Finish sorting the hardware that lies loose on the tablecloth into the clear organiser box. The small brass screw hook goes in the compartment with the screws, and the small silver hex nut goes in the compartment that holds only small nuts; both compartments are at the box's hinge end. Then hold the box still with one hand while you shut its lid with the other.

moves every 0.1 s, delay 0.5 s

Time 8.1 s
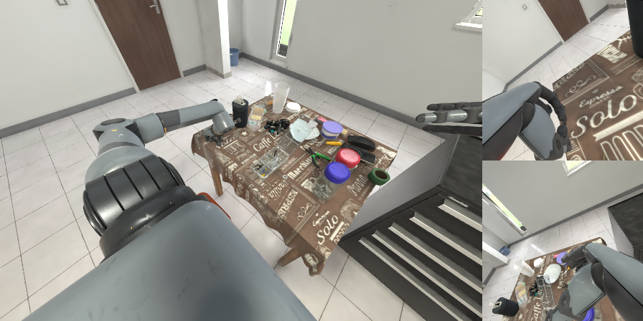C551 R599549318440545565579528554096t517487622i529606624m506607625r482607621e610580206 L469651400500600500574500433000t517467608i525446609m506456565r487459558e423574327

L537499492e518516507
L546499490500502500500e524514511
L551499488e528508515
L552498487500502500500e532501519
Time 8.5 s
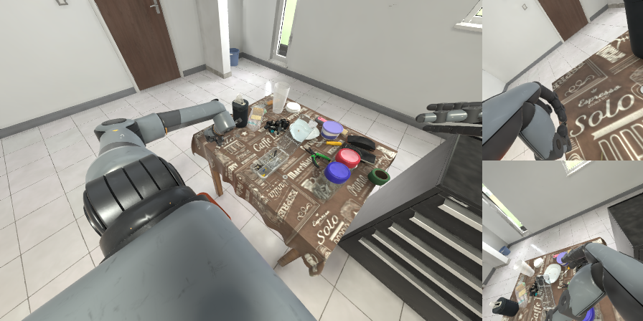C551 R599549318440545565579528554096t517487622i529606624m506607625r482607621e610580206 L471651400500600500574500433000t517467608i525446609m506455565r487458558e423574328

L552499487499502500500e534497520
L551498488500502500500e536495519
L551498488500502500500e539496517
L551499487e540498513
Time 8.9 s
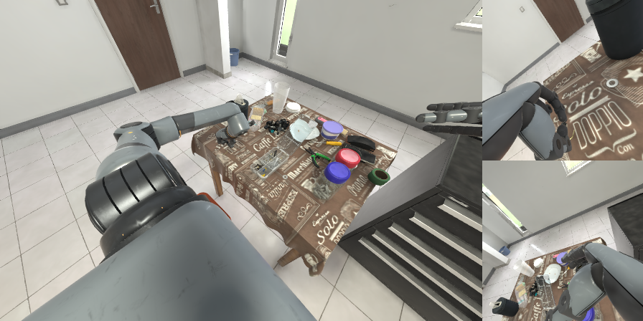C551 R599549318440546566579528554096t517487622i529606624m506607625r482607621e610580205 L487651396500600500573500431000t517467608i525446609m506455565r487458558e431579331

L551499488500502500500e542495512
L552498487500502499500e544496509
L551498488499502499500e544496506
L551499487499502500500e546495503
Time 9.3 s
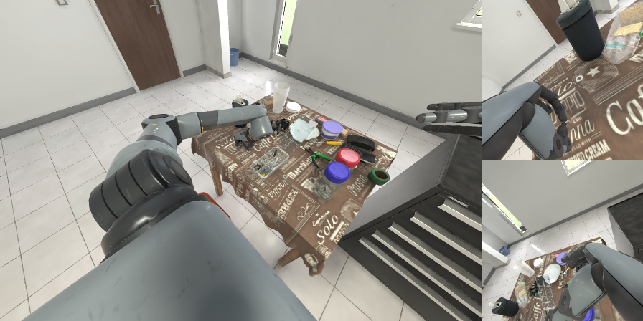C551 R599549318440545566579528554096t517487622i529606624m506607625r482607621e610580206 L509650390500600500571500429000t517467608i525446609m506455565r487458558e445579339

L549500488500502500500e547496500
L545504489e544498496
L537510490500502499500e539500494
L521513494
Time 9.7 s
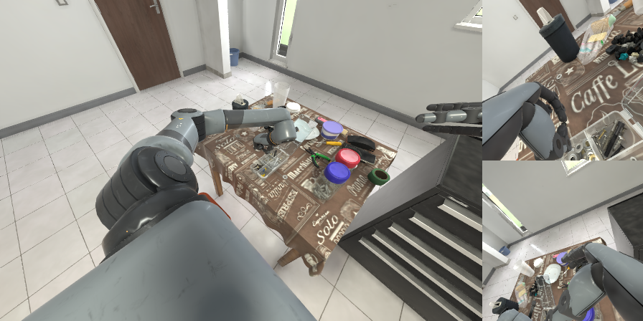C551 R599549318440545566579528554096t517487622i529606624m506607625r482607621e610581205 L532650385500600500569500428000t517467608i525446609m506455565r487458558e464577344

L507513498
L500508500
hold
hold
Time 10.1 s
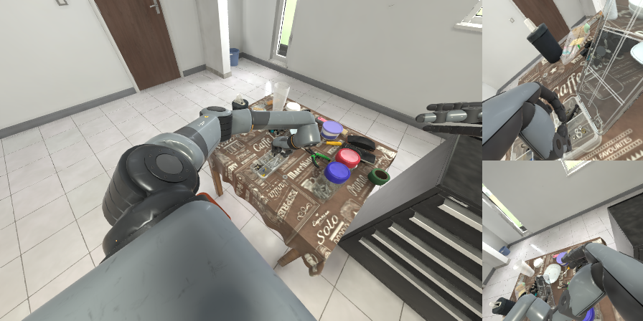C551 R599549318440545566579528554096t517487622i529606624m506607625r482607621e610580206 L552651380500600500567500426000t517467608i525446609m506455565r487458558e484576344

hold
hold
hold
hold
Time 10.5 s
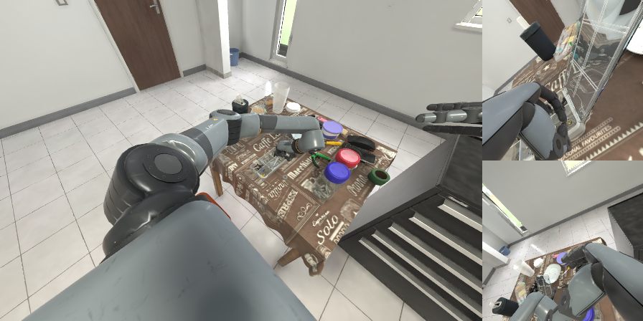C551 R599549318440545565579528554096t517487622i529606624m506607625r482607621e610580205 L555655379500600500567500425000t517467608i525446609m506455565r487458558e490577342

hold
Lt500497499i500502499
Lt500499500i500501500
Lt500501500i500499500
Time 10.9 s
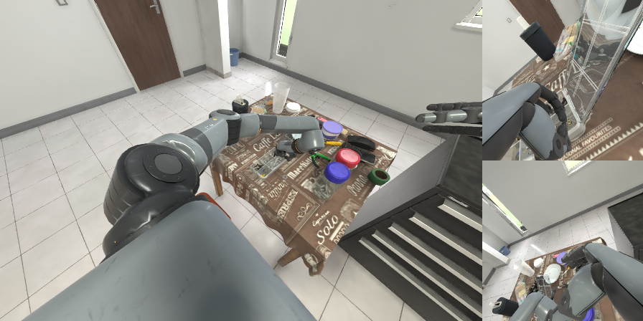C551 R599549318440545565579528554096t517487622i529606624m506607625r482607621e610580206 L555655379501600500566499425000t517467608i525446609m506455565r487458558e490577342

Lt500502500i500498500
Lt500503500i500497500
Lt500503500i500497500
Lt500506501i501493500m500500502r500501502
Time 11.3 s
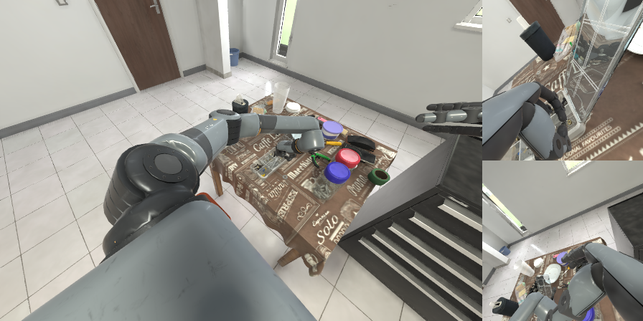C551 R599549318440545565579528554096t517487622i529606624m506607625r482607621e610580206 L555655379501600500567499425000t517467608i525446609m506455565r487458558e490577342

Lt500505500m500501505r500501505
Lt500504500m500501507r500501505
Lm500500506r500501505
Lt500499500m500500504r500501504
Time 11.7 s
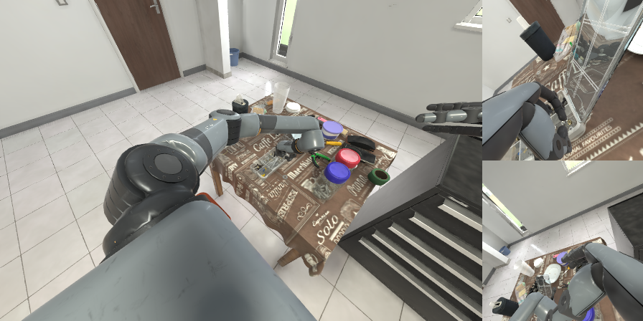C551 R599549318440545565579528554096t517487622i529606624m506607625r482607621e610580206 L555655379501600500567499425003t517468607i525444609m506455565r487458558e490577342

Lm500500503
Lr500500502
Lt500499500
hold
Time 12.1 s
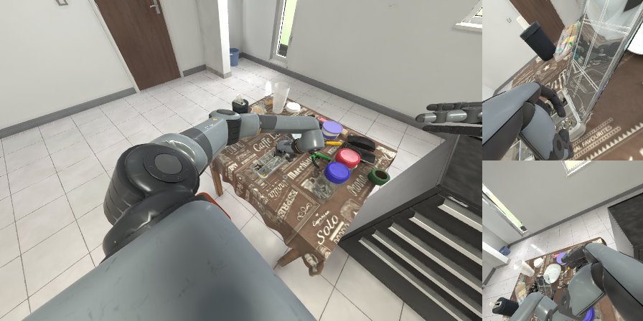C551 R599549318440545565579528554096t517487622i529606624m506607625r482607621e610580206 L555655379501600500567499425010t517474607i525437609m506456571r487459563e490577342

hold
hold
hold
hold
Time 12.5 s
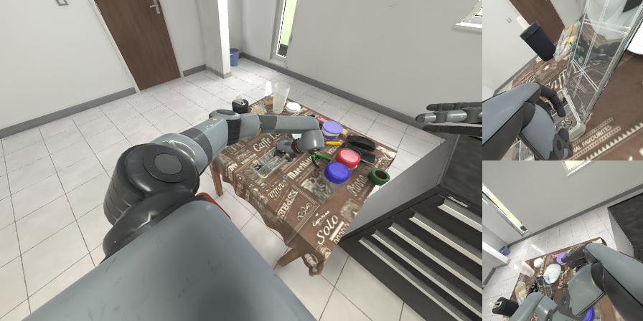C551 R599549318440545565579528554096t517487622i529606624m506607625r482607621e610580206 L555655379501600500567499425009t517472607i525437609m506456574r487460566e490577342

hold
hold
hold
hold
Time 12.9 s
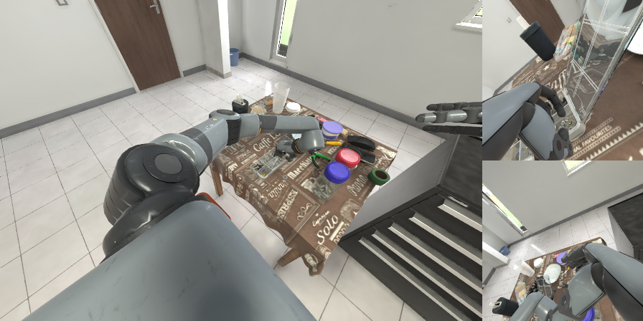C551 R599549318440545565579528554096t517487622i529606624m506607625r482607621e610580206 L555655379501600500567499425009t517472607i525437609m506456575r487460567e490577342

hold
hold
L495499500t500496500i500504500
L490498500500501501500t500495500i500505500
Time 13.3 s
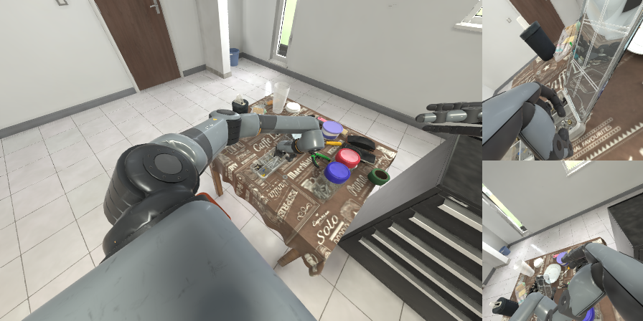C551 R599549318440545565579528554096t517487622i529606624m506607625r482607621e610580206 L555655379501600500566499425009t517472607i525437609m506456575r487460567e490577342

L485497498500502501500i500505500
L484497496500503500500t500497500i500505500
L487498494t500498500i500505500
L492500492t500497500i500505500
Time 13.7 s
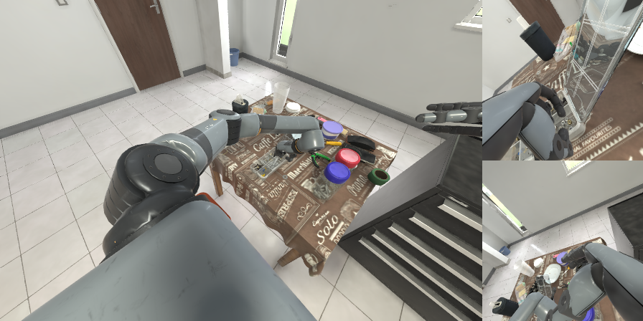C551 R599549318440545565579528554096t517487622i529606624m506607625r482607621e610580206 L555655379501600500566499425009t517472607i525437609m506456575r487460567e490577342

L495502491t500496500i500505500
L496502491t500496500
L496501493t500496500
L496500494t500496500
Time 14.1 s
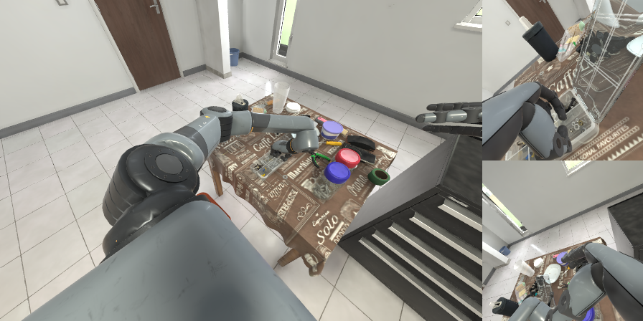C551 R599549318440545565579528554096t517487622i529606624m506607625r482607621e610580205 L549654378500600500564500423000t517467608i525444609m506456575r487460567e484576344

Lt500495500
Lt501498498i500502498r500500499
Lt501498498i500503498m500500497r500500497
hold
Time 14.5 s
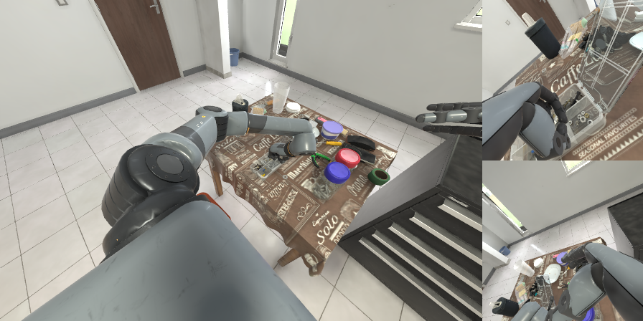C551 R599549318440545565579528554096t517487622i529606624m506607625r482607621e610580206 L547655375500600500564500423000t517463608i524449609m506456575r487460567e480576344

L500499500r500500498
L499494500t500501499i500499499
L495488501t500506500i501492500m500500502r500500502
L480487505t500509501i501488500m500500503r500500503
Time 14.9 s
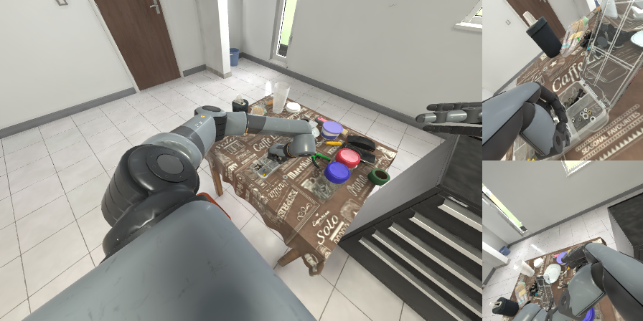C551 R599549318440545565579528554096t517487622i529606624m506607625r482607621e610580206 L546655373500600500564500423000t517461608i524449609m506456575r487460566e479576344

L464490510500499500500t500508501i501489501
L453494513500498500500
L448497514i500498500
L446499514500498500500
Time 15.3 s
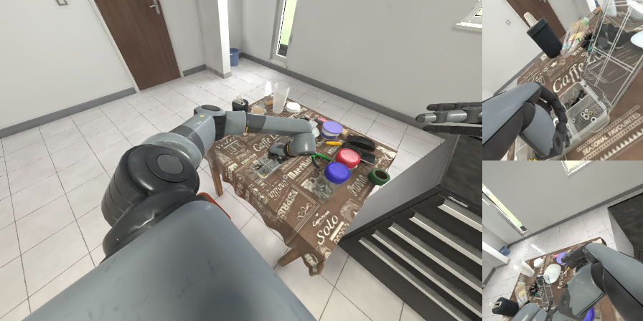C551 R599549318440545565579528554096t517487622i529606624m506607625r482607621e610580205 L546653373500600500564500423000t517462607i524449608m506456572r487460564e479575345

L446499515
L447498515500498500500
L447498515
L446498514500498500500
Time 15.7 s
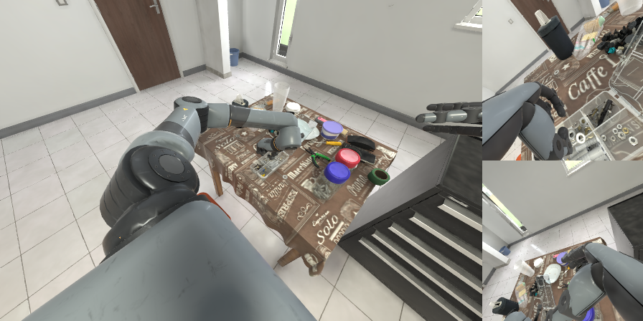C551 R599549318440545565579528554096t517487622i529606624m506607625r482607621e610580205 L530650378500600500565500424008t517470608i525437609m506456575r487460566e467570347

L447499514
L452504513
L459510511500499501500
L476513507
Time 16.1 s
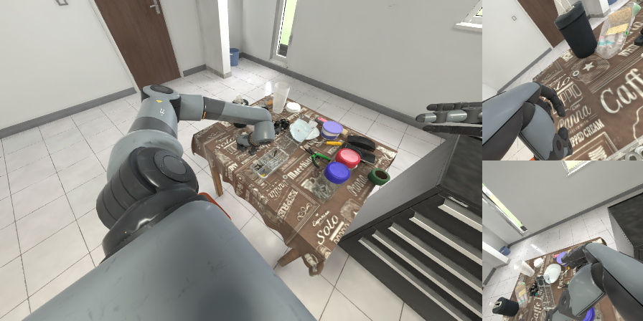C551 R599549318440545565579528554096t517487622i529606624m506607625r482607621e610580206 L507649384501600500567500426008t517471608i525437609m506456575r487460567e449562345

L491513503500499500500
L498509500
L500503500
hold
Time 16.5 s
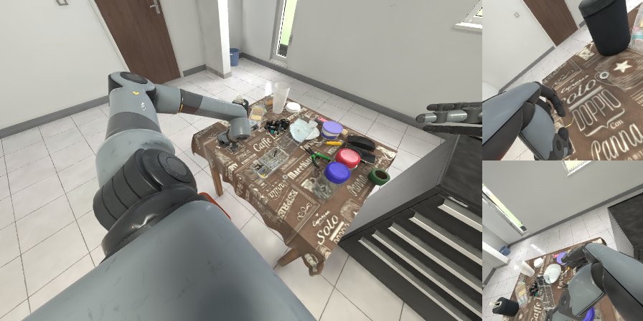C551 R599549318440545565579528554096t517487622i529606624m506607625r482607621e610580206 L485650390501600500568500427008t517471608i525437609m506456575r487460567e437552341

hold
L499504499
L498509499
L498515499
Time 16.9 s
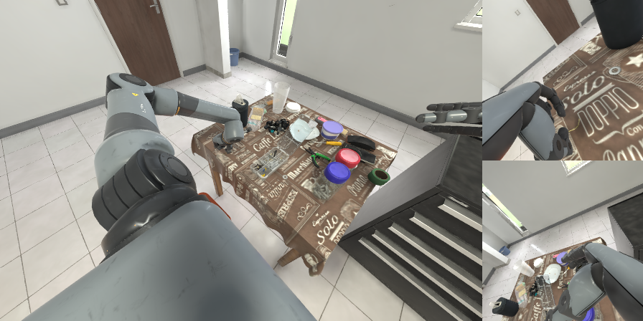C551 R599549318440545565579528554096t517487622i529606624m506607625r482607621e610580205 L480655391500600500569500428008t517471608i525437609m506456575r487460567e435553340

L498518500
L498516500
L499511499
L500505499
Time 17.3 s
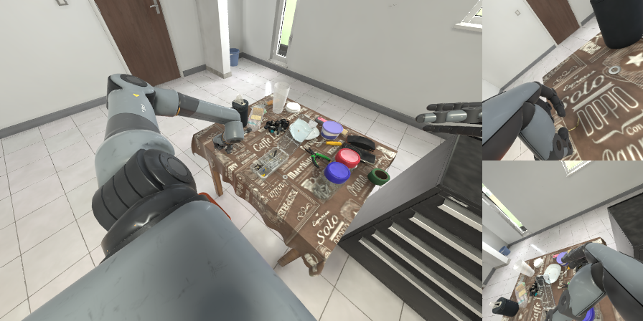C551 R599549318440545565579528554096t517487622i529606624m506607625r482607621e610580206 L480656391500600500569500428008t517471608i525437609m506456575r487460567e436553340

hold
L500501500t500501500
hold
Lt500497500i500503500
